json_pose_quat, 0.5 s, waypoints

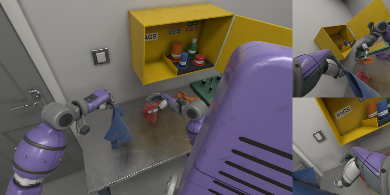R 545 -99 271, 29 82 -50, 94 -33 0, 59, tips 15 10 124, 21 84 125, 4 84 125, -12 85 122. L 542 76 340, 28 -42 -87, -47 72 -50, 0, tips 13 -45 125, 22 -52 126, 4 -45 125, -13 -47 122. Base. Camera 89 118 824, 65 -28 -70, -38 -92 2
{"right": {"position": [0.545, -0.099, 0.271], "rotation": [0.290, -0.705, -0.502, -0.409], "gripper": 0.059, "thumb": [0.015, 0.010, 0.124], "index": [0.021, 0.084, 0.125], "middle": [0.004, 0.084, 0.125], "ring": [-0.012, 0.085, 0.122]}, "left": {"position": [0.542, 0.076, 0.340], "rotation": [0.075, -0.276, 0.926, -0.248], "gripper": 0.000, "thumb": [0.013, -0.045, 0.125], "index": [0.022, -0.052, 0.126], "middle": [0.004, -0.045, 0.125], "ring": [-0.013, -0.047, 0.122]}, "base": [0.000, 0.000, 0.000]}

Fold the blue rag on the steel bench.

{"right": {"position": [0.557, -0.025, 0.313], "rotation": [0.275, -0.716, -0.518, -0.378], "gripper": 0.060, "thumb": [0.015, 0.009, 0.124]}, "left": {"position": [0.536, 0.089, 0.333], "rotation": [0.039, -0.140, 0.956, -0.256], "thumb": [0.020, -0.086, 0.101], "index": [0.018, -0.025, 0.112], "middle": [0.005, -0.036, 0.119], "ring": [-0.013, -0.048, 0.122]}}
